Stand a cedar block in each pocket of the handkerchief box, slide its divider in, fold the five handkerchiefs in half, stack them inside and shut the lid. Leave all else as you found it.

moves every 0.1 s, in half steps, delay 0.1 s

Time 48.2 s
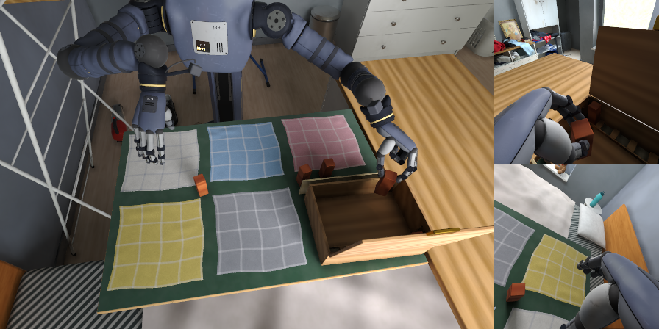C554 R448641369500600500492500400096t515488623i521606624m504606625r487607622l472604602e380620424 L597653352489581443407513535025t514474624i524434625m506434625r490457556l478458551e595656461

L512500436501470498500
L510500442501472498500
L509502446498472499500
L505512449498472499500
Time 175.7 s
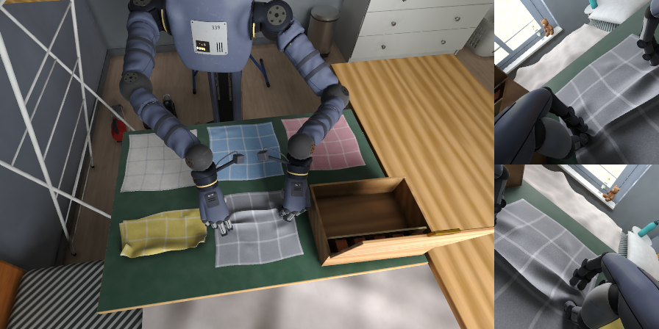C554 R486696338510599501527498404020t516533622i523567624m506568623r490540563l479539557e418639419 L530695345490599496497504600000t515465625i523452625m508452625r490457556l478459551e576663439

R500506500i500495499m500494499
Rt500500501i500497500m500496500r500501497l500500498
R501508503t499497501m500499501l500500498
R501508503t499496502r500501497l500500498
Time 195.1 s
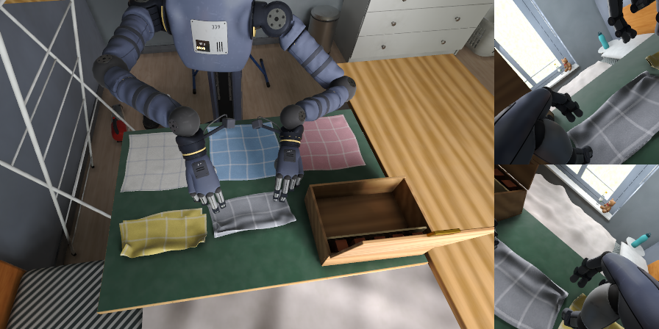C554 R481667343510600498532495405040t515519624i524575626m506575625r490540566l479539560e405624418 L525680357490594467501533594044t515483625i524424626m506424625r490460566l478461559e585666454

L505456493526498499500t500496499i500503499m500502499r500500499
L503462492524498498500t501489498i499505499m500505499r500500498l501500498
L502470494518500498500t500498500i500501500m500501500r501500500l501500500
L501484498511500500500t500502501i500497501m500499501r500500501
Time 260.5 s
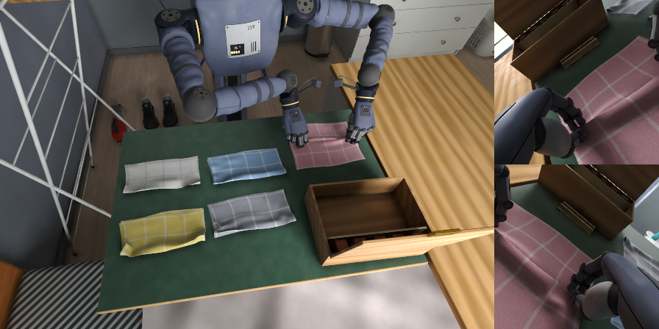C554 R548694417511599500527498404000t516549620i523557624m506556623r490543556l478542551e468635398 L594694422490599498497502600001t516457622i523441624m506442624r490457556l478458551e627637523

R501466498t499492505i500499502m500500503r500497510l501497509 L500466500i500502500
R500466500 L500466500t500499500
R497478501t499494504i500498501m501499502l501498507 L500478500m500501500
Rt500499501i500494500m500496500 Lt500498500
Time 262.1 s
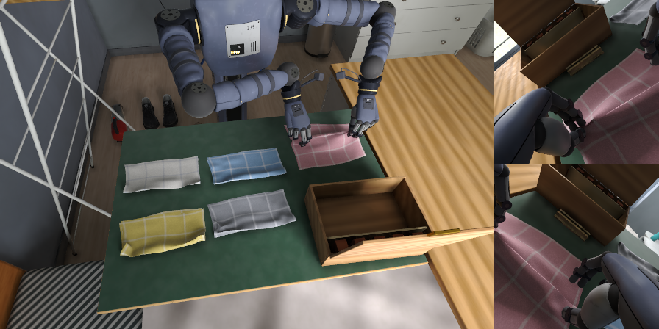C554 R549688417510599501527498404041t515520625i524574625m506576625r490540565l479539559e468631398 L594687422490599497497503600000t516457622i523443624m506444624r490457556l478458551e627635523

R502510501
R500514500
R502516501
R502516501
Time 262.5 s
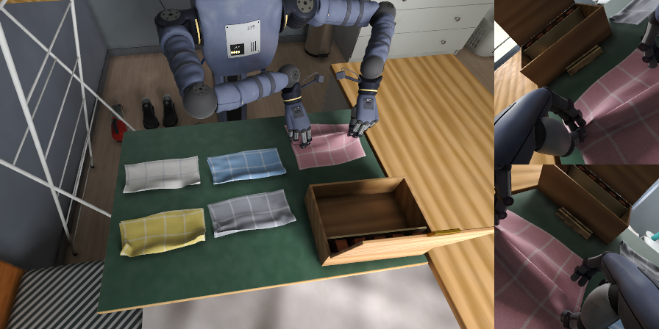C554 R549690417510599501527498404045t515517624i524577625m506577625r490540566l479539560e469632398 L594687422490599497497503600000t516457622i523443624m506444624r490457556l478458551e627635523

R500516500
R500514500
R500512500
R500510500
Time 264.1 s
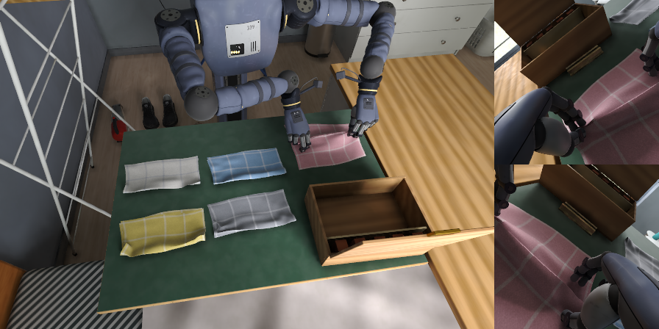C554 R549695417510599501527498404041t515519624i524575625m506576625r490540566l479539559e469635399 L594687423490599497497503600000t516457622i523443624m506444624r490457556l478458551e627635523

Rt501514497i500492499m500491498r500500497l501501497
R499502502i500494499m500492499r500500497l501500497
Rt500506499i500494499m500494499
Rt500501501i500497500m500497501r500500497l500500498
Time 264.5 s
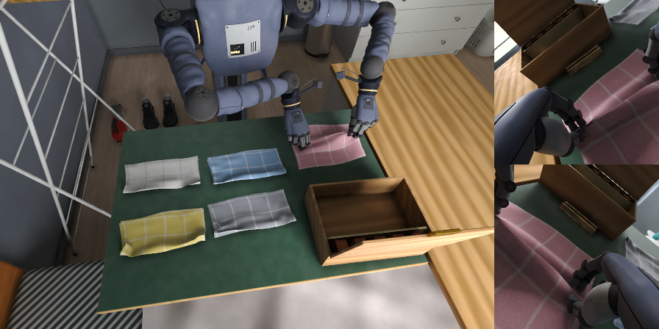C554 R549696417510599501527498404010t517539620i523564624m506565623r490540562l479540555e469635399 L594687422490599497497503600000t516457622i523443624m506444624r490457556l478458551e627635523

R500502500i500498500m500498500l500500498
Rt499498502m500499501r500501497
Rm500499501l500501498
Rt499497501i500500501
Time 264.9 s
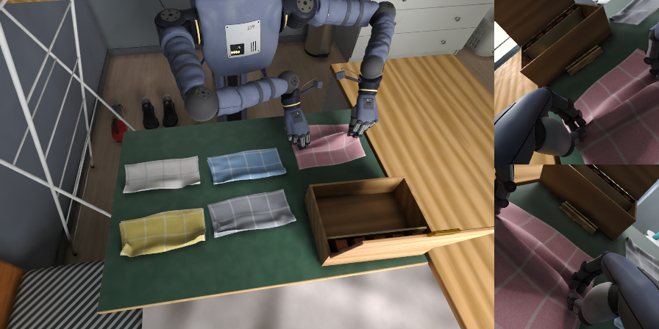C554 R549696417510599501527498404006t517541621i523561624m506562623r490540559l479539553e469635399 L594687422490599497497503600000t516457622i523443624m506444624r490457556l478458551e627635523

R500504500t500502499i500497500m500497500r500501499
R499504502500500500500l500501499
R499504502t500502500i500498500r500501499
Rt499500500m500499500r499501499l500501499
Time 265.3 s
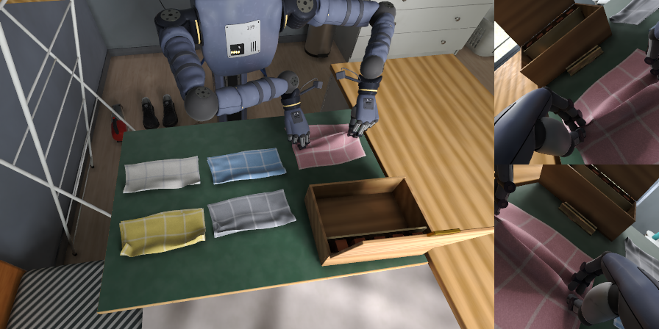C554 R549696417511599501527498404004t517540621i523559624m506561623r490541557l478541551e469635399 L594687422490599497497503600000t516457622i523443624m506444624r490457556l478458551e627635523

Rt499498501i500501501m500499501r499501499
Rt499497501m500500501r500501500l500500501
Rt499496501i500502500r500500502l501499502
Rt499497501r500500503l501499503
Rr500499503l501499503
Rt500498501i501500501r500499503
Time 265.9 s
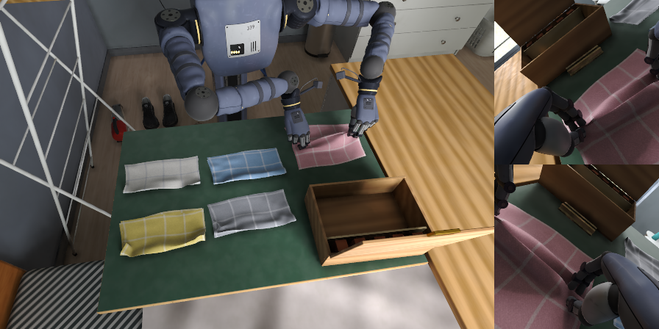C554 R549696417511599500527498404009t516537623i523561624m506560624r490542559l479541553e469635399 L594687422490599497497503600000t516457622i523443624m506444624r490457556l478458551e627635523

Rt500499501r500499503l500499502
Rt500504499i500497500m500498500
Rt501511496i499493497m500494498r500500499l500500499
Rt501515494i498491497m499492497r500500497
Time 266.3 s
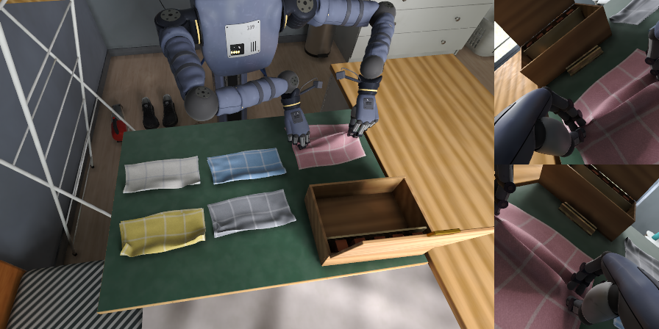C554 R549695417511599501527498404006t516538623i524559625m506561624r490541562l478540555e469635399 L594687422490599497497503600000t516457622i523443624m506444624r490457556l478458551e627635523

Ri499494498l501501498
Rr500501497l501501498
Rl500501498
Ri499495498m500495499r500501498
Rl500501499
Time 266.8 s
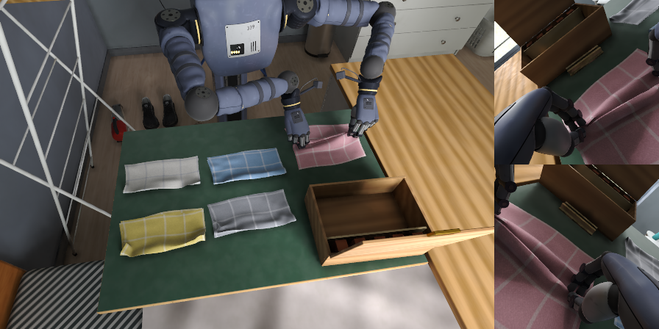C554 R549696417511599501527498404000t517543621i523557624m505557623r490542558l478541552e469635399 L594687422490599497497503600000t516457622i523443624m506444624r490457556l478458551e627635523

Rt500510496i499494498r500501498l500501499
R499498502m500495498
R498492499t501511496 L502498501
R498484499m500495498 L502496501
R498478499m500495498 L502494501
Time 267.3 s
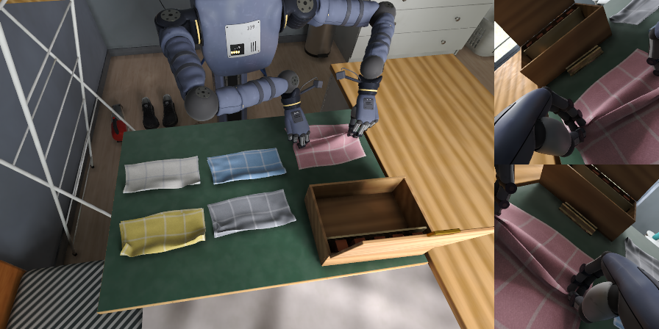C554 R549695417511599501527498404000t517546621i523554623m506556623r490543556l478542551e469635399 L594687422490599497497503600000t516457622i523443624m506444624r490457556l478458551e627635524

R500476500498500499500t500508497i499496499
R500474500 L500494500
R500470500i499495498m500495498 L499490502
R500466500t500509496i499494498m500494498 L499484502
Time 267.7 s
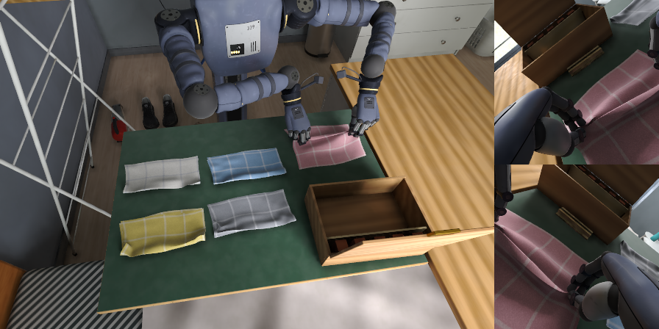C554 R549690417511599500527497404000t517546621i523555624m506555623r490543556l478542551e469632398 L594686423490599497497503600000t516457622i523443624m506444624r490457556l478458551e627635524

R499460502 L499476502
R499456502 L499466502
R500452500 L499458502
R499450502t500510496i499494498 L499454502
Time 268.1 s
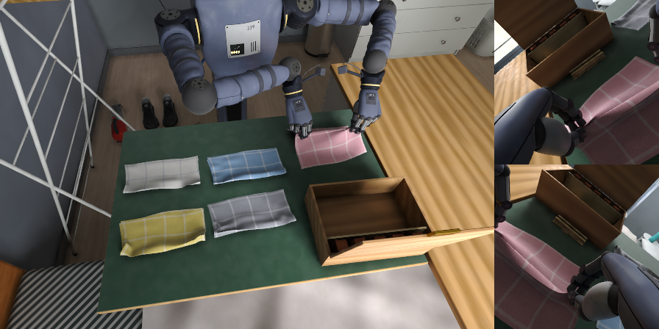C554 R549682417511599500527497404000t517546621i523555624m506555623r490543556l478542551e469627398 L594681423490599497497503600000t516457622i523443624m506444624r490457556l478458551e627633524

R497448501 L499452502
R497450501 L499452502
R499454502m500494498 L499456502
R499458502i499493497e503484503 L499460502
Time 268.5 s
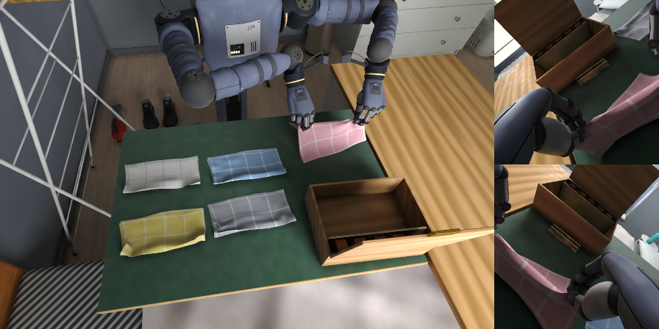C554 R549671417511599500527497404000t517546621i523554624m506555624r490543556l478542551e468621398 L594671423490599497497503600000t516457622i523443624m506444624r490457556l478458551e627632524

R499464502498500499500 L499466502
R499474502t500511495m499493497 L499472502499500502500
R500484500 L500482500
hold
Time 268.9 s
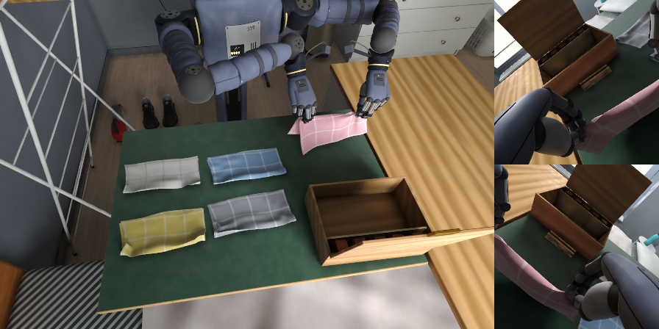C554 R549664418511599499527496404000t517545622i523554624m506555624r490543556l478542551e468618398 L594663424490599497497503600000t516457622i523443624m506444624r490457556l478458551e627631524

Rm500494497
hold
hold
hold
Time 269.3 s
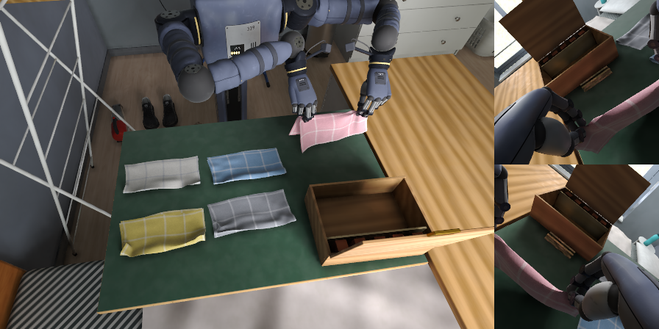C554 R549663417511599499527496404000t517545621i523554624m506554624r490543556l478542551e468617398 L594663424489599497497503600000t516457622i523443624m506444624r490457556l478458551e627631523

hold
R501506496 L499506496
R501512492 L501512492
R500516487 L502518488
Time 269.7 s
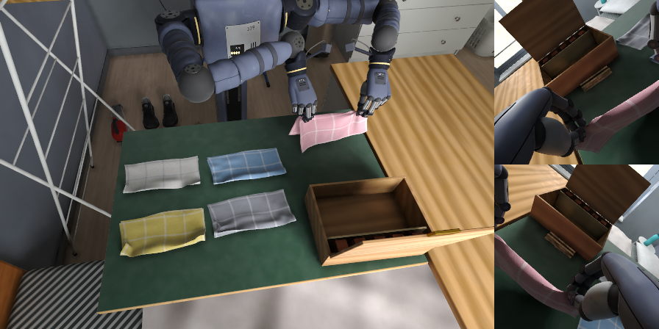C554 R549663417511599499527496404000t517545621i523554624m506554624r490543556l478542551e468617398 L594663423489599496497503600000t516457622i523443624m506444624r490457556l478458551e627632523

R501518485 L503520486
R502520484 L503520484
R502522484 L502520484
R503524480 L502522482498500499500
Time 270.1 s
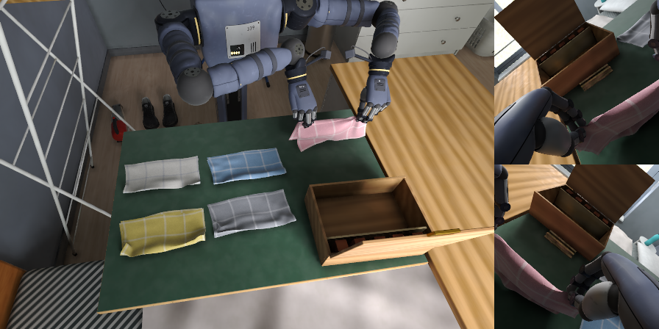C554 R549667414511599499527496404000t517545621i523554624m506554624r490543556l478542551e467619398 L595667421489599497497503600000t516457622i523443624m506444624r490457556l478458551e628634521

R502524477498500499500 L504524478
R502524475496500499500 L503526473496500499500
R504526472494500498500 L504526472494500498500e499510485
R504528470494500498500 L504526472494500500500
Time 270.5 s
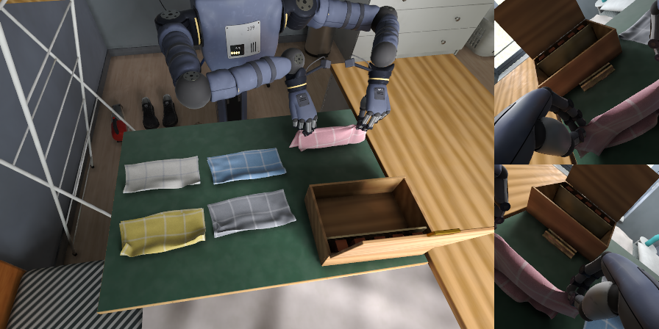C554 R550672410511599498527495404000t517545621i523554624m506554624r490543556l478542551e466622397 L596672416490599495497504600000t516457622i523443624m506444624r490457556l478458551e628637517

R504528470494500498500 L504526470494500500500
R504528470494500498500 L504528470494500500500
R504526470494500498500 L504526470494500500500
R502526471 L504526470494500500500
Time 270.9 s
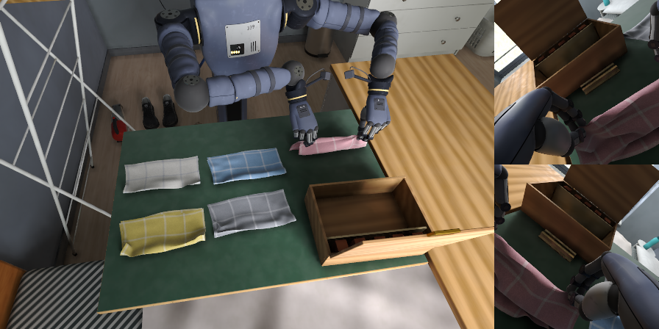C554 R551678403513599494527491404000t517545621i523554624m506554624r490543556l478542551e465624397 L597678409490599491497509600000t516457622i523443624m506444624r490457556l478458551e627640514

R502526471496500499500 L504526472
R502526469494500498500 L502528471496500501500
R504526470494500498500 L504528470494498500500
R504526470496500499500 L504526470
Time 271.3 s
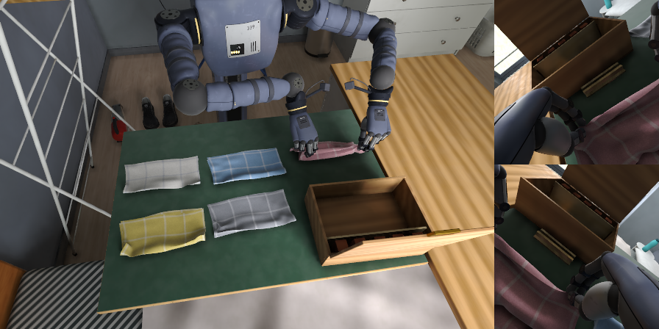C554 R552684397514599491527488405000t517545622i523554624m506554624r490543556l478542551e464627396 L598684403490599488497512599000t516457622i523443624m506444624r490457556l478458551e626644510

R505524474496500499500 L504522472496500499500
R504520478 L502520477
R502516484498500499500 L503516484498500499500
L501508492
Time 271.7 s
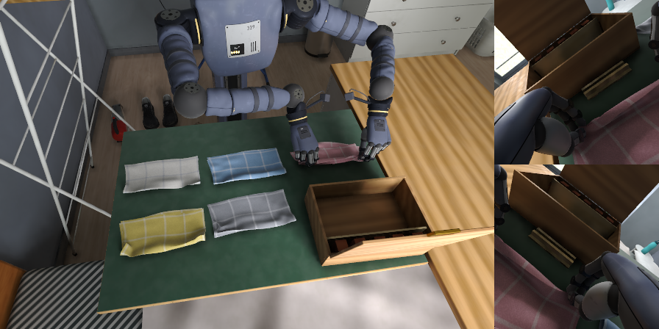C554 R553689391514598489527485405000t517545621i523554624m506554624r490543556l478542551e463630396 L599689397490598485497515599000t516457622i523443624m506444624r490457556l478458551e625648505

R499502497i499494498 L501502498498500499500
hold
hold
hold
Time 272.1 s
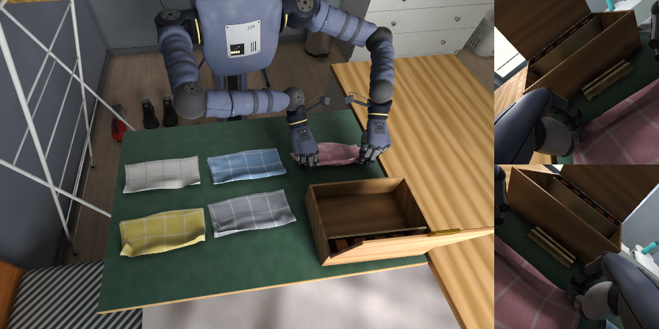C554 R553690389515598488527485405000t517545621i523554624m506554624r490543556l478542551e463630396 L599690396490598484497516599000t516457622i523443624m506444624r490457556l478458551e625649505

Rt500504498i500498499m500498499r500499502l500499501 Lt500501500i500499500m500498500r500501502l501501502
Rt499492501i500507500m500506500r500498506l501499503 Lt499510502i501495501m500493501r500502506l500501503
Rt498483503i501512501m501511501r500497507l501498507 Lt499515502i501491501m500490501r500501506l501503507
Rt498481503i501511501m501512502r500499507l500498504 Lt499514502r500502508l500502504
Rt499487502i500507501l500499502 Lm500495500
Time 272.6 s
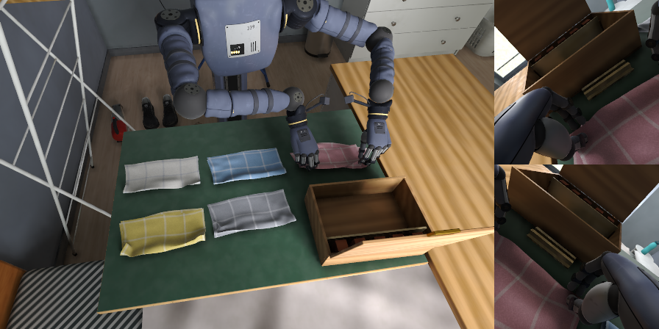C554 R553690389515598488527485405011t515535623i524562625m506562624r490540562l479540556e463630396 L599690396490598484497516599016t515467624i524437625m506437625r490459561l479460556e625649505

Rt500495500r500501503l500500502 Ll500500502
Rt500499500r500500502
hold
Rl500500501 Ll500500501
Ll500500501
hold
R501498498l501499501 L499500497
hold
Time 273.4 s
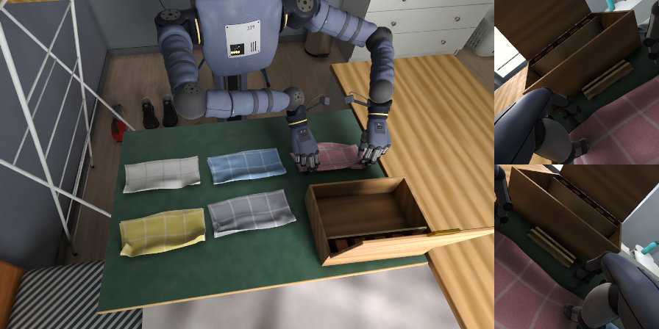C554 R553690389515598488527485405025t515527624i523566625m507567626r490540566l478540559e463630396 L599690396490598484497516599024t515473625i524434625m506434625r490460566l478461559e625649505

R500498500t500497500i500503500m500502500 L500498500t500503500i500497500m500497500
R499490502498500499500 L499490502
R499480504496500501500t500498500e498498499 L497480503497500501500
R499470504496500501500e496494499 L497468503496500501500
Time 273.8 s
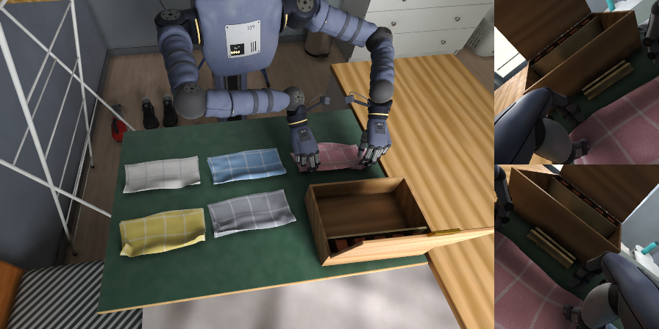C554 R553689389515598488527484405028t515525624i523568625m507568626r490540566l479539560e463630396 L599689395490598484497516599028t515475625i524432625m506431625r490460566l478460559e625649505

R497464508496500499500t500496500i500504500m500504500e496486499 L497462508494500500500t500503500i500497500m500497500
R495460513494500498500t500488500i500512500m500512500e497476497 L495460513494500500500t500511500i500489500m500489500
R492460523495498496500t500487500i500513500m500513500 L492460523494502500500t500513500i500487500m500488500e508480524
R491462533495496496500 L491460533495504502500
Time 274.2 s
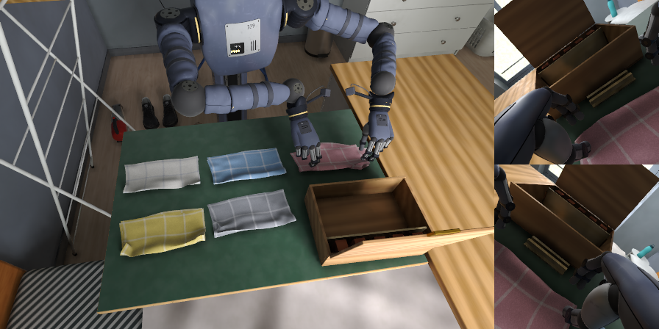C554 R553682391516598484527480406037t515521624i523573625m507573626r490540566l479539560e463627396 L598682397490597480497520598036t515479625i524427626m506427625r490460566l478460559e626646507

R489458536495496496500 L490456539495504502500m500496500
R489468538496496499500 L489468538497504503500
R491472531496496499500 L491474531497504501500
R496486518 L497486516
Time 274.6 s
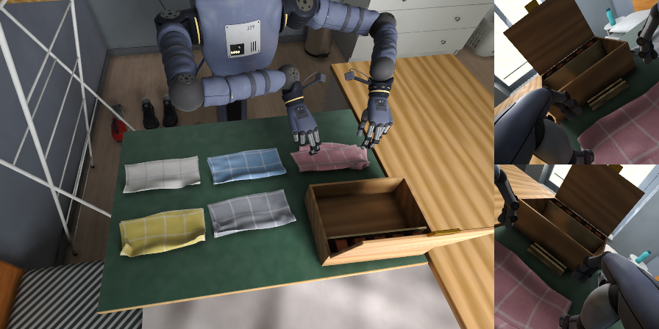C554 R550674398518597481529476407056t515511624i523582625m507582626r490540566l479539560e462622396 L596674404488597477499523597056t515489625i524418625m506418625r490460566l478460559e627640515

hold
L500500500
hold
R503500499 L500502500499500502500
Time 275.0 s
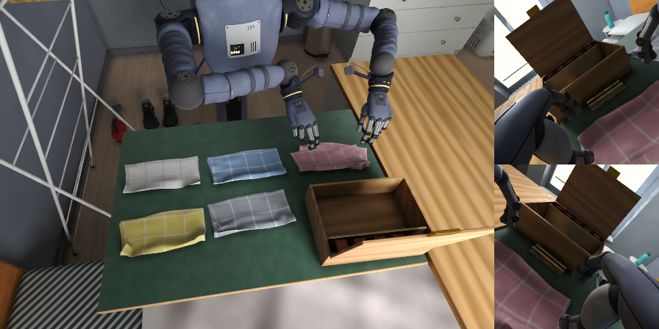C554 R550672400519596481530476408056t515511624i523582625m507582626r490540566l479539560e462621396 L595672406488596476500524597056t515489625i524418625m506418625r490460566l478460559e627638517

R506508496498500499500 L502508501497500501500
R512518491497500497500 L502518501494502500500
R516528484493498495500 L502528501491502501500
R519534481491498495500 L503534499490502503500
